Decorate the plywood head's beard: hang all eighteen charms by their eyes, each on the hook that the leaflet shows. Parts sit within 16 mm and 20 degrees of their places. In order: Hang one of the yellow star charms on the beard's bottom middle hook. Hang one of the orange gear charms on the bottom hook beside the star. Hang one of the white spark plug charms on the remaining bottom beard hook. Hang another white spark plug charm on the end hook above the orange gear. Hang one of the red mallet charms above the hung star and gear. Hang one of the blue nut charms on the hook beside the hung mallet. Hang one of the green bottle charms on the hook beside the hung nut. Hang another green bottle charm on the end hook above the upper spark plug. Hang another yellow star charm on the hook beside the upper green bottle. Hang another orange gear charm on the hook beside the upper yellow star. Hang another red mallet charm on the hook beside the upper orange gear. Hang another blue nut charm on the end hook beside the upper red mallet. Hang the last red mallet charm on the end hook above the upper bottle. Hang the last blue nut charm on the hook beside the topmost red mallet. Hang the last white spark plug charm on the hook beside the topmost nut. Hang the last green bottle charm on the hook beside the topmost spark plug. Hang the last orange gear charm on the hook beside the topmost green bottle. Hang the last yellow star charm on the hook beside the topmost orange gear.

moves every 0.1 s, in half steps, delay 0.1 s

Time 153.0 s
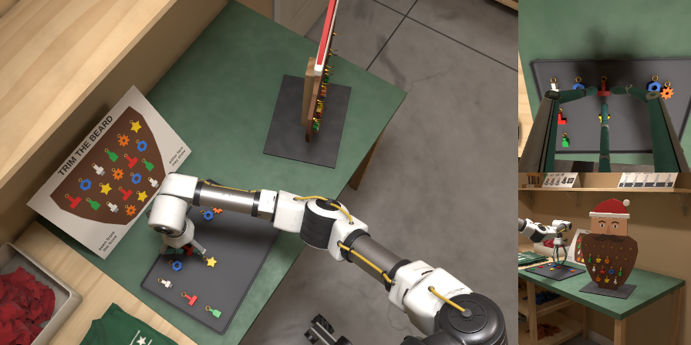C567 R436840334499600500587500549032t500477700i519511699m480511699e527767328

hold
R499498496501500499500
hold
R499500496
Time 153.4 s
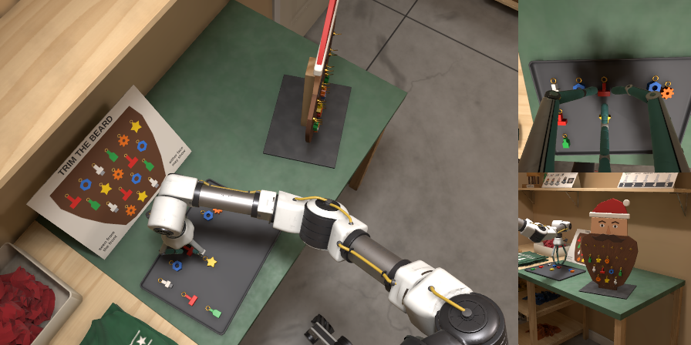C567 R436840334500600500587500549032t500477700i519511699m480511699e526767328

R499506496500504500500
R499514496499506499500
R499524496499506499500
R499528496
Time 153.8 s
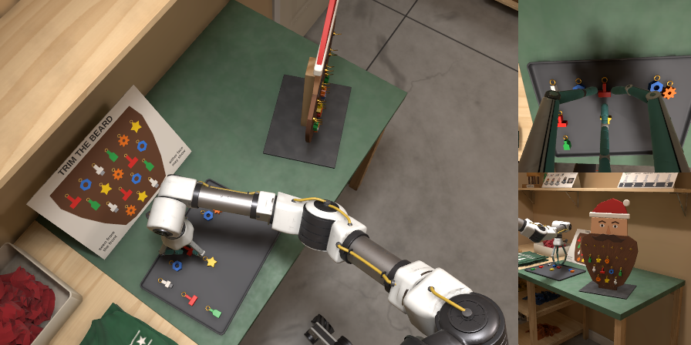C567 R436843333501600500588500547032t500477700i519511699m480511699e525767327

R499530496e496514484
R500524497t500506499i496498500m503498500e498512489
R500516497
R500508497t500505500i496498500m503498500
